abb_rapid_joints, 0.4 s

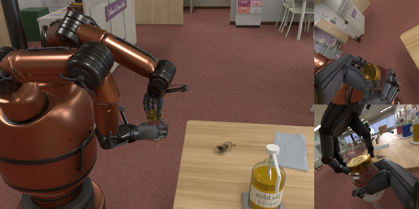R joints 11 69 1 122 -44 -68 53, 448 16 71, 13 93 -33, 99 -14 0, 64, tips 12 1 105, 16 81 106, 2 73 106, -12 76 103. L joints -59 85 -61 75 23 83 130, 450 6 127, 0 -1 -100, 52 -86 1, 50, tips 14 -10 105, 18 -73 105, 3 -73 105, -10 -67 102. Torso joints 207. Camera 635 -971 664, -16 88 -45, 99 16 -3
T_ROB_R: MoveAbsJ [11.2,69.0,0.7,121.8,-44.3,-68.2,52.5], vmax, fine, tool0;
T_ROB_R: g_MoveTo 63.7;
T_ROB_R: Set_thumb [12.3,0.9,105.2];
T_ROB_R: Set_index [16.4,81.0,106.4];
T_ROB_R: Set_middle [2.5,73.3,106.4];
T_ROB_R: Set_ring [-11.8,75.9,102.8];
T_ROB_L: MoveAbsJ [-58.8,85.2,-60.8,75.5,23.1,82.6,129.6], vmax, fine, tool0;
T_ROB_L: g_MoveTo 50.4;
T_ROB_L: Set_thumb [13.8,-9.9,104.7];
T_ROB_L: Set_index [18.3,-72.5,105.4];
T_ROB_L: Set_middle [3.3,-73.3,104.9];
T_ROB_L: Set_ring [-10.0,-67.4,101.7];
Set_torso [206.6];

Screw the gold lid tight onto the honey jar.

T_ROB_R: MoveAbsJ [11.0,68.5,0.7,122.0,-44.1,-67.9,52.5], vmax, fine, tool0;
T_ROB_R: g_MoveTo 48.7;
T_ROB_R: Set_thumb [15.6,35.7,103.2];
T_ROB_R: Set_index [17.8,66.2,108.5];
T_ROB_R: Set_middle [3.7,57.8,103.8];
T_ROB_R: Set_ring [-10.4,67.1,102.4];
T_ROB_L: MoveAbsJ [-70.3,80.7,-58.6,94.4,13.3,53.6,102.8], vmax, fine, tool0;
T_ROB_L: g_MoveTo 35.6;
T_ROB_L: Set_thumb [15.6,-53.3,88.7];
T_ROB_L: Set_index [17.0,-46.1,100.5];
T_ROB_L: Set_middle [3.9,-56.8,102.1];
T_ROB_L: Set_ring [-9.2,-61.7,100.8];
